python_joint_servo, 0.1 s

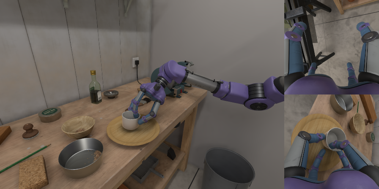R joints 18 36 89 94 -87 70, 688 -366 66, 52 51 -69, 70 -71 1, 62, tips 0 -42 180, -1 0 170, 0 39 180, -46 0 179. L joints 17 109 134 -115 92 -66, 467 413 332, 41 15 -90, 15 -98 -9, 195, tips 0 110 179, 110 0 179, 0 -110 179, -110 0 179. Camera 565 177 402, 16 -91 -38, -98 -18 1
right.servo_j([0.306, 0.633, 1.559, 1.636, -1.519, 1.226])
right.gripper.move(0.062)
right.move_thumb(0.000, -0.042, 0.180)
right.move_index(-0.001, 0.000, 0.170)
right.move_middle(0.000, 0.039, 0.180)
right.move_ring(-0.046, 0.000, 0.179)
left.servo_j([0.288, 1.904, 2.332, -2.011, 1.607, -1.160])
left.gripper.move(0.195)
left.move_thumb(0.000, 0.110, 0.179)
left.move_index(0.110, 0.000, 0.179)
left.move_middle(0.000, -0.110, 0.179)
left.move_ring(-0.110, 0.000, 0.179)

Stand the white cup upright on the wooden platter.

right.servo_j([0.304, 0.631, 1.556, 1.634, -1.516, 1.221])
right.gripper.move(0.048)
right.move_thumb(0.000, -0.034, 0.176)
right.move_index(-0.011, 0.002, 0.161)
right.move_middle(0.001, 0.034, 0.177)
right.move_ring(-0.050, 0.001, 0.179)
left.servo_j([0.287, 1.907, 2.332, -2.009, 1.605, -1.159])
